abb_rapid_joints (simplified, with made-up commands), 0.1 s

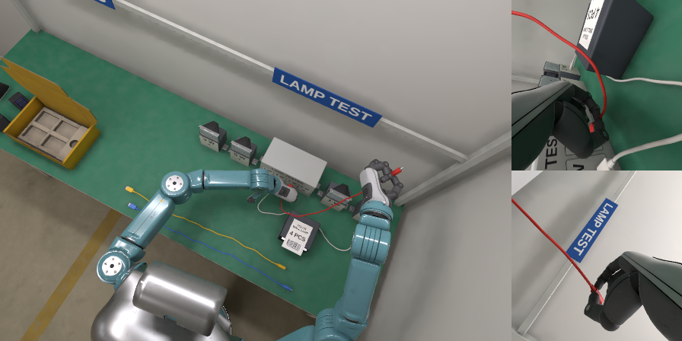R joints 154 25 -79 49 81 -62 -63, 733 -246 560, 87 -42 -27, 44 90 0, 1, tips 18 35 106, 19 57 108, 6 45 64. L joints 109 10 -87 64 84 -47 -35, 722 -41 33, 43 6 -90, -14 99 0, 0, tips 19 -38 105, 21 -50 107, 7 -43 72. Torso joints 87. Base. Camera 284 -94 1289, 32 15 -93, 57 -82 6
T_ROB_R: MoveAbsJ [154.3,25.0,-79.2,48.6,81.0,-62.0,-63.4], v10, fine, tool0;
T_ROB_R: g_MoveTo 1.2;
T_ROB_R: Set_thumb [17.9,34.6,106.3];
T_ROB_R: Set_index [18.7,57.1,108.1];
T_ROB_R: Set_middle [6.1,44.5,63.5];
T_ROB_L: MoveAbsJ [108.7,9.6,-86.6,64.1,84.0,-47.4,-35.2], v10, fine, tool0;
T_ROB_L: g_MoveTo 0.0;
T_ROB_L: Set_thumb [19.4,-38.3,105.2];
T_ROB_L: Set_index [21.4,-50.3,106.8];
T_ROB_L: Set_middle [6.6,-43.4,71.8];
Set_torso [86.7];
Set_base [0.0,0.0,0.0];

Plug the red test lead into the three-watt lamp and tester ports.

T_ROB_R: MoveAbsJ [154.2,24.7,-79.2,48.2,81.0,-61.9,-63.6], v20, fine, tool0;
T_ROB_R: g_MoveTo 0.0;
T_ROB_R: Set_thumb [18.0,38.6,104.3];
T_ROB_R: Set_index [18.7,53.0,106.0];
T_ROB_R: Set_middle [6.1,44.5,63.6];
T_ROB_L: MoveAbsJ [108.3,9.0,-85.9,61.2,85.1,-47.5,-38.0], v150, fine, tool0;
T_ROB_L: Set_thumb [19.4,-49.6,99.3];
T_ROB_L: Set_index [21.9,-39.8,100.3];
T_ROB_L: Set_middle [6.6,-43.5,68.9];
Set_base [0.1,0.1,0.0];
